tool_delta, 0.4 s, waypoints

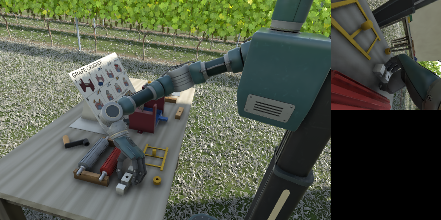R -79 527 471, -14 87 -48, 96 0 -28, 44, tips 15 17 124, 21 76 125, 4 76 125, -13 77 121, -28 78 109. Base. Camera 1325, 4 48 88, 100 -8 0

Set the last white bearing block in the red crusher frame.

R500500500500500500464t500515500i500484500m500483500r500483500l500484500 B500500500
